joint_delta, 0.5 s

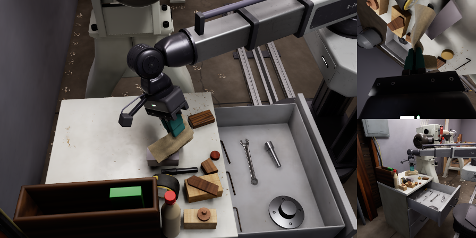R joints -23 127 127 26 -100 -20, 590 318 748, -33 32 -89, 64 -62 -46, 3. Torso joints 441. Base. Camera 620 808 1383, -5 -63 -77, -100 7 0

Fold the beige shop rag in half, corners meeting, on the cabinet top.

R539533533542580661497 B500500500
